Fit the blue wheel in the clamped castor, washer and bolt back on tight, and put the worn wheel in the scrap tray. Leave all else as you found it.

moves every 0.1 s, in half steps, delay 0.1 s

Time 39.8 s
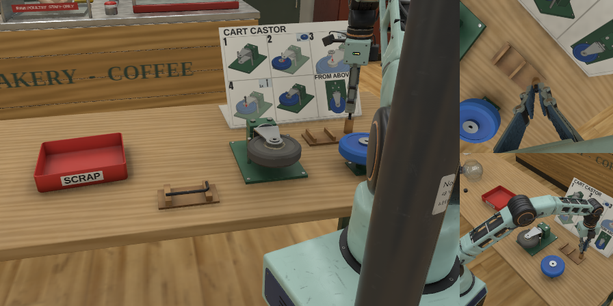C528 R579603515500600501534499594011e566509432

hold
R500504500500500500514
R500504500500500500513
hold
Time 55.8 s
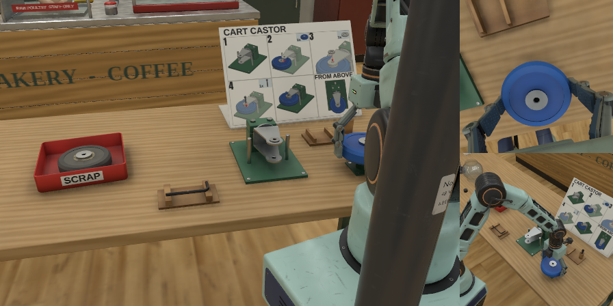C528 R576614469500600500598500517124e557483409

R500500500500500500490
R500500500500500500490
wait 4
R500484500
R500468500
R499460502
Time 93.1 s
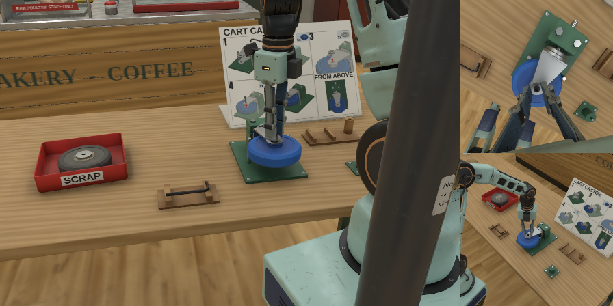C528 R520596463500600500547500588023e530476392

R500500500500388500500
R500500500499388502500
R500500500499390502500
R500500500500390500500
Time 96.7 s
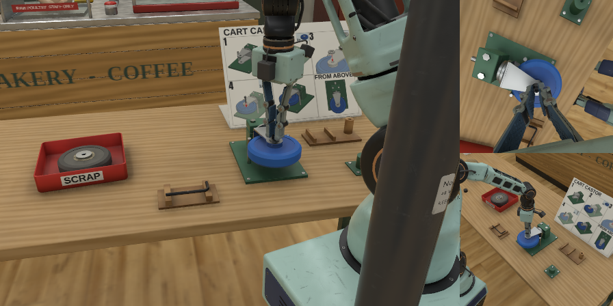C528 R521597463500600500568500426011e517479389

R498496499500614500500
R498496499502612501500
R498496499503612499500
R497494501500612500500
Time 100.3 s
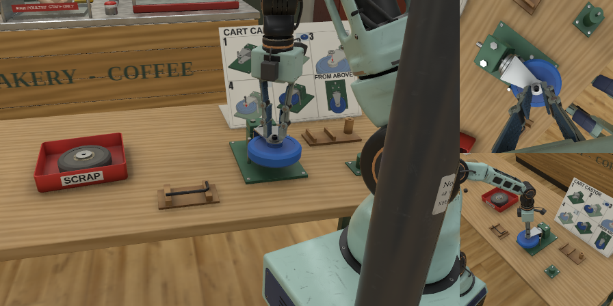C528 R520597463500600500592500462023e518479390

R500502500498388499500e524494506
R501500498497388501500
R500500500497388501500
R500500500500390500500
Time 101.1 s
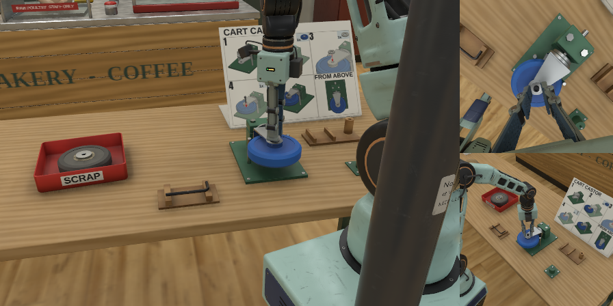C528 R521597463500600500528500596023e530476392

R500500500498388499500
R500500500500388500500
R501500498499388502500
R500500500499388502500
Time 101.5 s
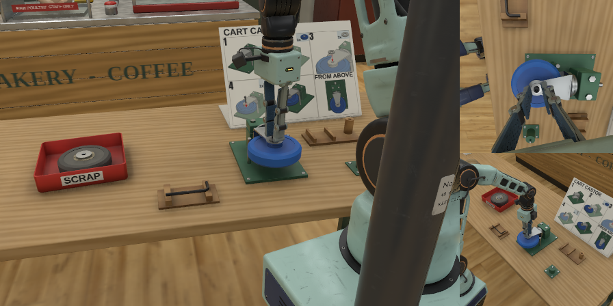C528 R520597463500600500447500585023e534476393

R500500500500390500500e512500503
R498500499500422500500
R498500499500466500500
hold
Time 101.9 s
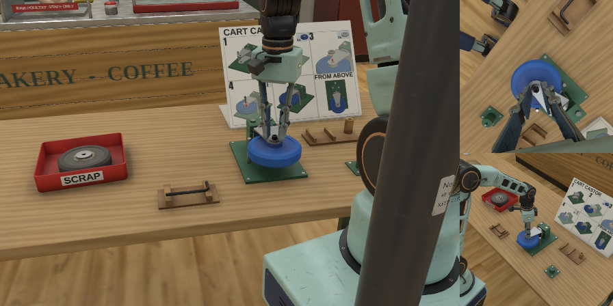C528 R520597463500600500406500535023e537476394

R502500501500500500500
hold
R500500500500500500477
hold
hold
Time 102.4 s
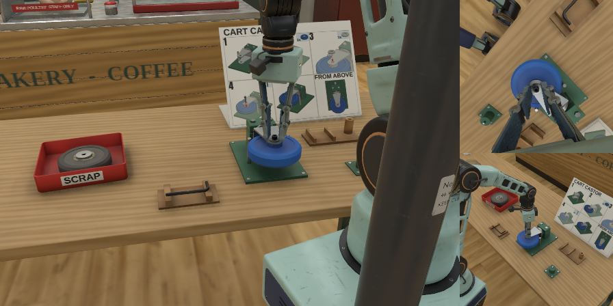C528 R520597463500600500406500534019e537476394

hold
R500500500500502500500
R500500500500534500500
R500500500500578500500
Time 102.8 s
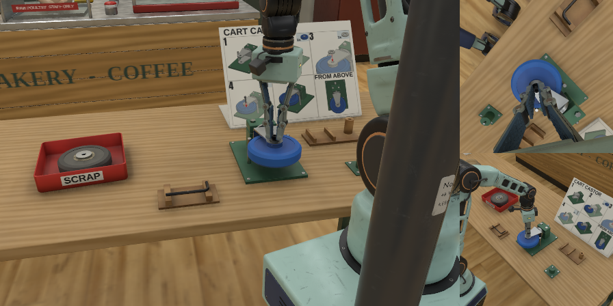C528 R521597463500600500407500537011e537476394

R500500500500604500500
R500500500500612500500
R500500500500612500500
R500500500501612498500
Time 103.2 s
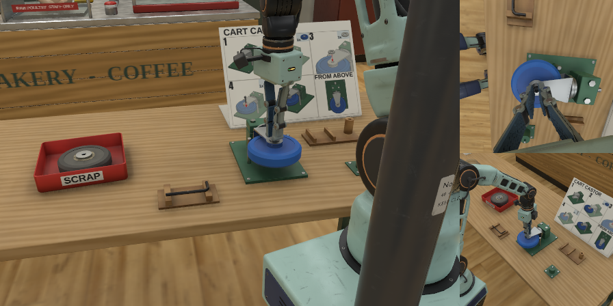C528 R520597463500600500458500591011e534476393

R500500500501612498500
R501498498500614500500e474502494
R501498498500612500500
R501498498501612498500
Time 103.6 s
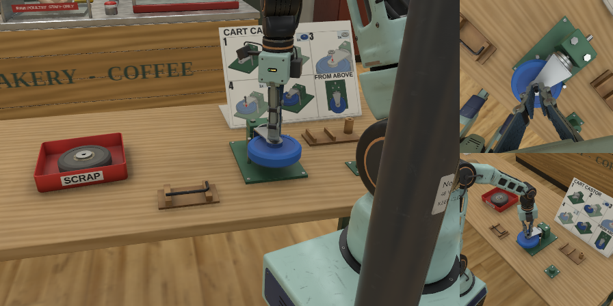C528 R520597463500600500540500592011e530476392

R501498498501612498500
R501498498500610500500
R501498498500610500500
R501498498500612500500
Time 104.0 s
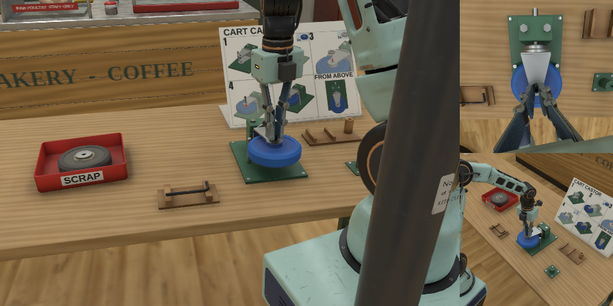C528 R520597463500600500595500532011e525477391

R501498498500612500500e467508491
R499498497502612501500
R499498497501612498500
R498496499500612500500
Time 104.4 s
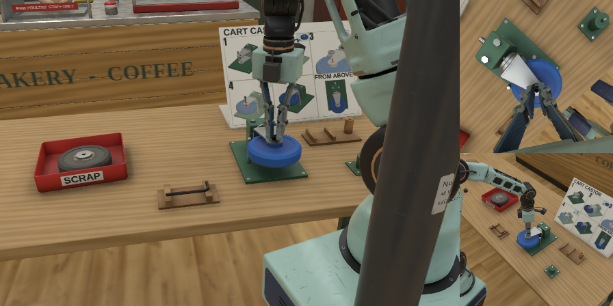C528 R521597463500600500587500451011e519479390

R498496499500612500500
R498496499502612501500
R498496499502610501500e459518489
R498496499502612501500
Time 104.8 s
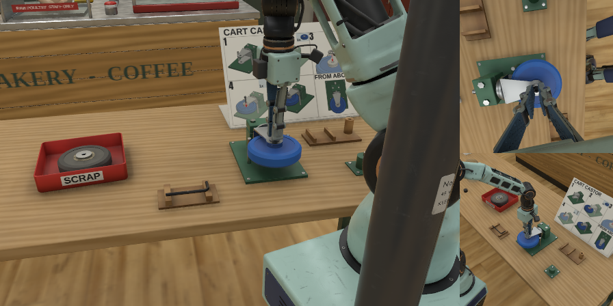C528 R521597463500600500521500402011e512481389

R497496501500612500500
R497496501500612500500
R497494501503612499500
R497494501503612499500
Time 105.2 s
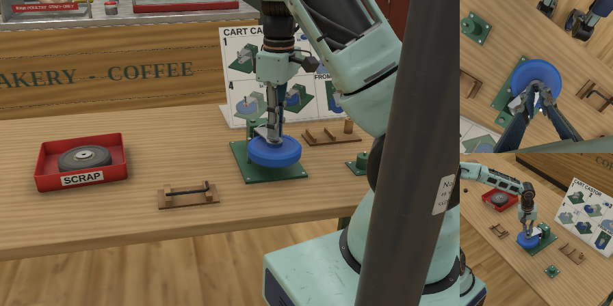C528 R521598463500600499442499419011e502487387

R497494501502612501500
R499496502502612501500e451540497
R499496502502610501500
R499496502502610501500
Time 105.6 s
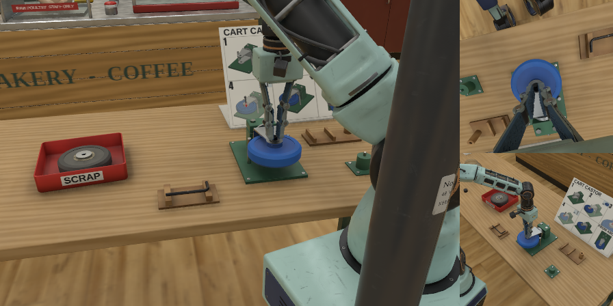C528 R521598463500600500401500489011e493494386

R497496501500578500500
R497496501501534498500
hold
R499496502
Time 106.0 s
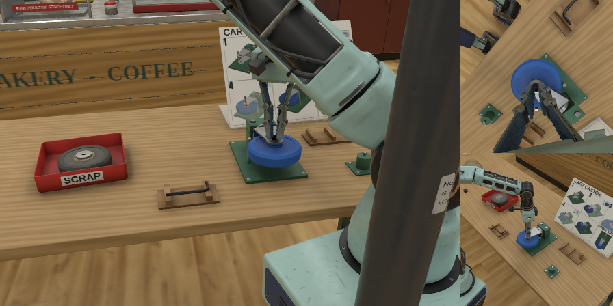C528 R521598463501600500406501534011e486500386

R499496502499500502514
R499496502501500503509
hold
R500500500500498500500
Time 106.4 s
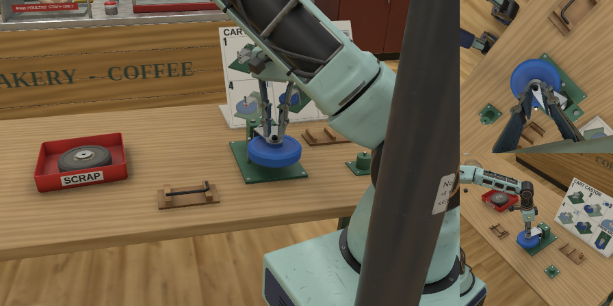C528 R520597463500600500406499535020e487500386

R500500500
R499488497498494499500
R496470494500486500503
R485470489500452500500
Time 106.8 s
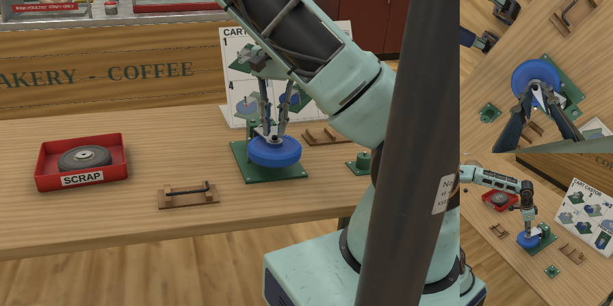C528 R520595463500600500405500531020e487499386

R471486481498414499505
R462498476498392499500e528462468
R463500474500384500500
R461498473500382500500
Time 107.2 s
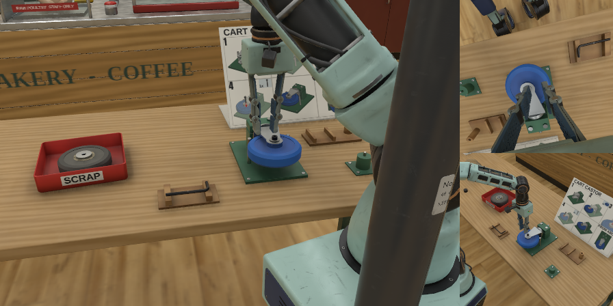C528 R514592459500600500405500468026e492492380

R461500473498384499505
R461500473498386499500
R462500476500384500503
R462500476500384500500
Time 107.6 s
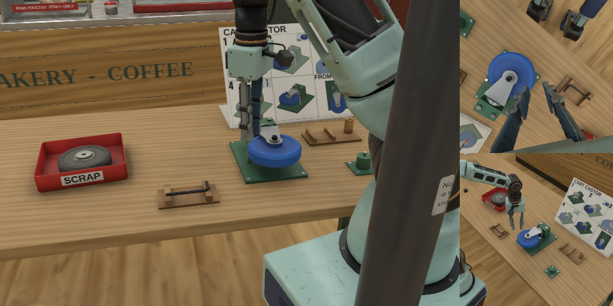C528 R505592453500600500464500407033e501483375

R463504474498384499500e533480494
R463506474498384499500e528484496
R463508474499386497500
R462510476502388490500
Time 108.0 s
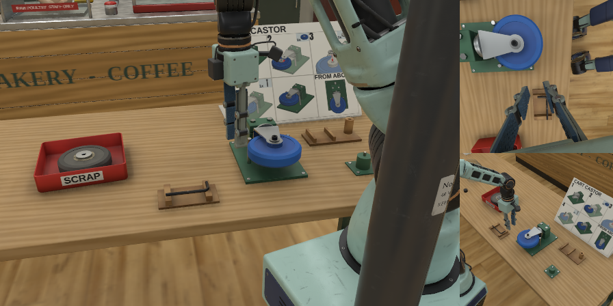C528 R497593448501600500548500412033e509478373

R461514475507388479505
R461516475512388472500
R462518476513390473500
R462520476513390473500
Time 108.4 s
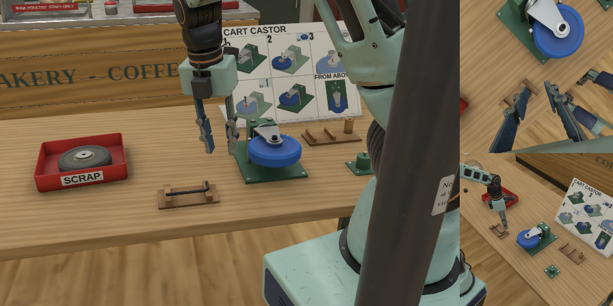C528 R489596442513598512597490477038e510477369

R462522476513388473500e496498464
R461522475513388473500
R462522478513390473500
R460524477513390473503
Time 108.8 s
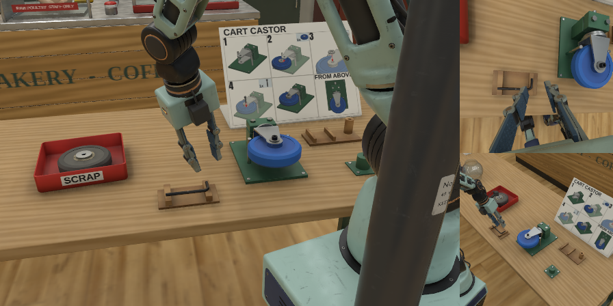C528 R481600437513593534579470554039e510476362

R461524475514390471500
R461522475514390471497
R461522475513392473500
R473516482508422482500
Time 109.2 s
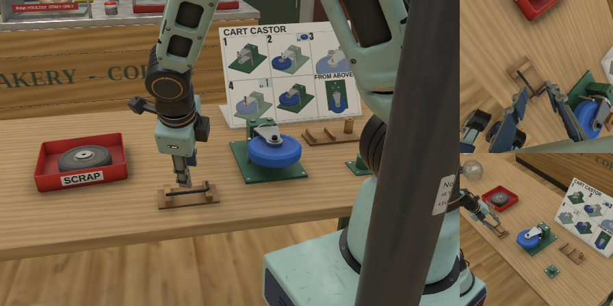C528 R472606432497587549507452587038e509476356

R489508491503466493500
hold
hold
hold
